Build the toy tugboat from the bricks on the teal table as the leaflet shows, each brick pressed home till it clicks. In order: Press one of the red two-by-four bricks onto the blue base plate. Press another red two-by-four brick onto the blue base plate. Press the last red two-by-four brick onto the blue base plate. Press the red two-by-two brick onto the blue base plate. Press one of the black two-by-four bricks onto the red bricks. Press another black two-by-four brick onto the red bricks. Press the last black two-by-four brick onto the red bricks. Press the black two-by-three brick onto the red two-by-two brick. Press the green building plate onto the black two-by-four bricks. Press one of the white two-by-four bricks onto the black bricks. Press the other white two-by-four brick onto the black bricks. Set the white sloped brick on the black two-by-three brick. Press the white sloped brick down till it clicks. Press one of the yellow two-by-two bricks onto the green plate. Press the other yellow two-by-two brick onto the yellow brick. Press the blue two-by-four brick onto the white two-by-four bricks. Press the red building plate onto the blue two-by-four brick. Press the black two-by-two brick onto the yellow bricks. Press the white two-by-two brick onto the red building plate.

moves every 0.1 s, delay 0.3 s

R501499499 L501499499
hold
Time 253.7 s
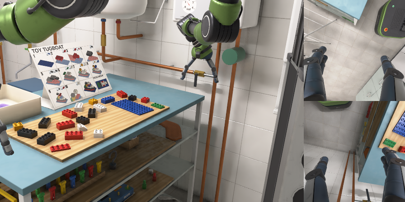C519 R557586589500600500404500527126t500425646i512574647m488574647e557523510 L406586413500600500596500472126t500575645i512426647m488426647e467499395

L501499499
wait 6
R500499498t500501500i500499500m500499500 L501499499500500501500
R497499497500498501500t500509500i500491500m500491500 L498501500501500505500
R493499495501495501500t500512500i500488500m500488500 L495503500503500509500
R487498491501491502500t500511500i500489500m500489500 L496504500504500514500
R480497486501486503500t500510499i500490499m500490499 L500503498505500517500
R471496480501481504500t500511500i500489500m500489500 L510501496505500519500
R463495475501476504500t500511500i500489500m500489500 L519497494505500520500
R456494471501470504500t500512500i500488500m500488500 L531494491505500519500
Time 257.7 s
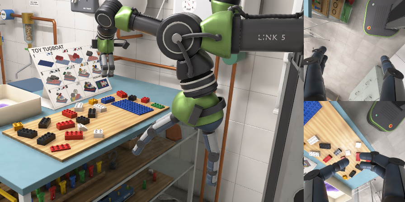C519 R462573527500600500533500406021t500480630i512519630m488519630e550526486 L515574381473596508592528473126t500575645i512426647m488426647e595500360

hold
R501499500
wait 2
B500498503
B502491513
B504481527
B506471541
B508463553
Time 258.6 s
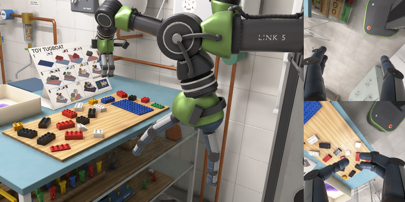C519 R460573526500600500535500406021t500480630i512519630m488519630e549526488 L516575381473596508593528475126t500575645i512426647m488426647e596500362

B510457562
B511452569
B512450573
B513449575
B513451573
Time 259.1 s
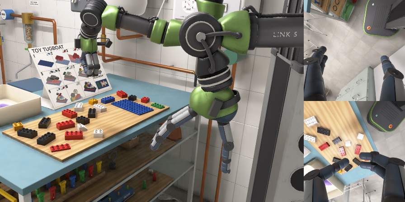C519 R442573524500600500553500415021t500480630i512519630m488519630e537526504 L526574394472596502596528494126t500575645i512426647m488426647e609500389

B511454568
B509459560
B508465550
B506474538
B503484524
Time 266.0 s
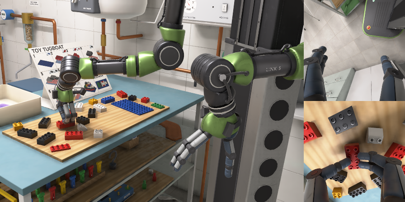C519 R422620535500600500558500419014t500484630i512515631m488515631e517550527 L536597416473596492592528526126t500575645i512426647m488426647e615523440

R515491524499555503500
R516494526499559506500
R517495527499560510500
R518496527498559513500
R519496526497559516500
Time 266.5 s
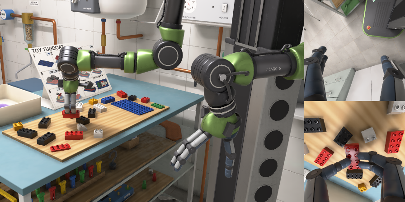C519 R427614543496600500501500400014t500484630i512515631m488515631e515550527 L536597416473596492592528526126t500575645i512426647m488426647e615523440

R518497526495558517500
R518498526494558518500
R518499526492558517500
R518500526490558515500
R517500526488558513500
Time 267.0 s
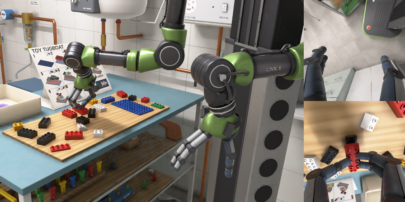C519 R434613553476597506428487432014t500484630i512515631m488515631e520550527 L536597416473596492592528526126t500575645i512426647m488426647e615523440

R517500527486558512500
R517500527484558511500
R517501527483558510500
R517501527483558509500
R516501527482558508500
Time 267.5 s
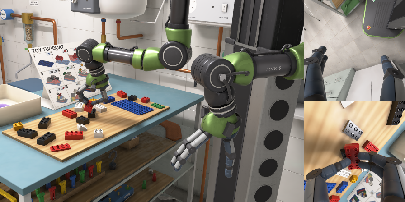C519 R441613564466593516407464508014t500484630i512515631m488515631e524550526 L536597416473596492592528526126t500575645i512426647m488426647e615523440

R516501526482558507500
R516501526482558507500
R516501526482558505500
R516501527481558503500
R515500527481558500500
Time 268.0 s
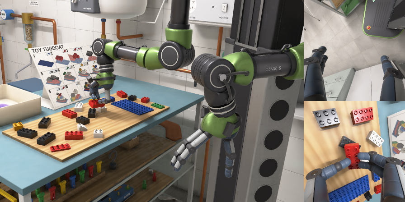C519 R448614575469593520450466580014t500484630i512515631m488515631e524550525 L536597416473596492592528526126t500575645i512426647m488426647e615523440

R515500527481558498500
R515501526481558495500
R515501526482558493500
R514500526483558493500t500509495i500493496
R515501526486558493500t500510495i500492496
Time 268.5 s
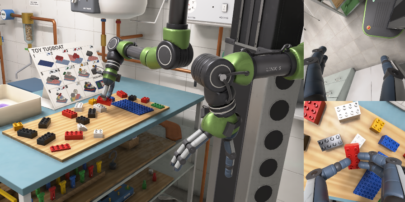C519 R455614586483597515528490596014t500484630i512515631m488515631e522550527 L536597416473596492592528526126t500575645i512426647m488426647e615523440

R515501526489559495500t500510494m500491495
R516501526493560496500
R516501526496561498500
R517500526498561499500
R517500526500561500500
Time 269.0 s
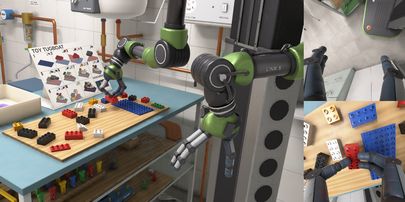C519 R462615596499600502589501545014t500484630i512515631m488515631e521550529 L536597416473596492592528526126t500575645i512426647m488426647e615523440

R517501526501561500500
R515502524501556500500
R513503521501549500500
R509505516502537500500
R506508510502524500500
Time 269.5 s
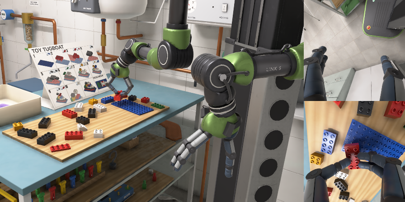C519 R469616607500600499593499462014t500484630i512515631m488515631e523550524 L536597416473596492592528526126t500575645i512426647m488426647e615523440

R503508505
R501505502501505500500t500507496i500494497m500494497
hold
hold
hold
